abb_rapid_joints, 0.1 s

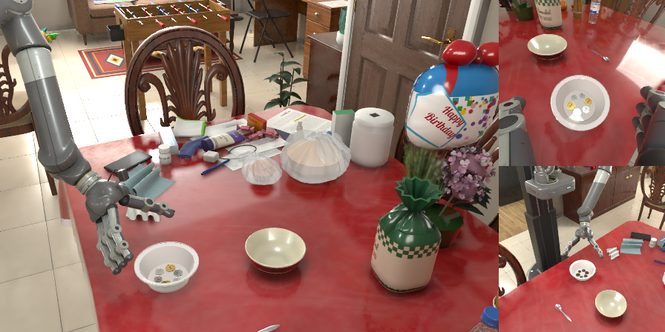R joints -54 75 -33 132 54 -36 147, 499 -97 114, 54 -59 -60, -71 -70 5, 152, tips 0 -108 166, 30 106 168, 0 106 168, -30 106 168. Torso joints 913. Camera 338 -1009 839, 37 78 -51, 91 -42 1
MoveAbsJ [-54.0,75.0,-33.2,132.3,54.0,-35.8,146.6], vmax, fine, tool0;
g_MoveTo 152.3;
Set_thumb [0.0,-108.3,165.7];
Set_index [30.3,106.2,167.9];
Set_middle [0.0,106.2,167.9];
Set_ring [-30.3,106.2,167.9];
Set_torso [913.3];

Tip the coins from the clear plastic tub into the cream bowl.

MoveAbsJ [-52.9,76.1,-32.8,131.0,53.7,-36.1,146.9], vmax, fine, tool0;
Set_thumb [0.0,-109.0,165.1];
Set_index [30.3,106.0,167.9];
Set_middle [0.0,106.0,167.9];
Set_ring [-30.3,106.0,167.9];
